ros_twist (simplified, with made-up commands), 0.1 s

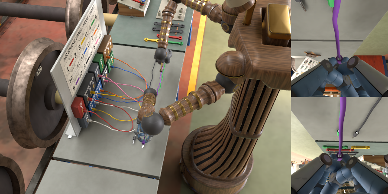R 518 -351 124, 3 -69 -72, 73 -48 49, 0, tips 0 28 135, -29 2 100, 4 16 175, -15 -4 174. L 507 400 124, 1 69 -72, -71 -51 -50, 0, tips 0 -28 135, -30 -2 100, 4 -16 175, -15 4 174. Base. Camera 221 1337 1705, 17 -62 -77, -98 -22 -4

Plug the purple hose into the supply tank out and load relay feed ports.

right_twist: {linear: {x: -0.087, y: -0.181, z: 0.115}, angular: {x: -0.02, y: 0.06, z: 0.25}}
right_gripper: {position: 0.000}
right_thumb: {thumb_x: 0.000, thumb_y: 0.000, thumb_z: 0.000}
right_index: {index_x: 0.000, index_y: 0.000, index_z: 0.000}
right_middle: {middle_x: 0.000, middle_y: 0.000, middle_z: 0.000}
right_ring: {ring_x: 0.000, ring_y: 0.000, ring_z: 0.000}
left_twist: {linear: {x: -0.073, y: -0.195, z: 0.120}, angular: {x: 0.02, y: 0.07, z: -0.24}}
left_gripper: {position: 0.000}
left_thumb: {thumb_x: 0.000, thumb_y: 0.000, thumb_z: 0.000}
left_index: {index_x: 0.000, index_y: 0.000, index_z: 0.000}
left_middle: {middle_x: 0.000, middle_y: 0.000, middle_z: 0.000}
left_ring: {ring_x: 0.000, ring_y: 0.000, ring_z: 0.000}
cmd_vel: {linear: {x: 0.000, y: 0.000}, angular: {z: 0.00}}
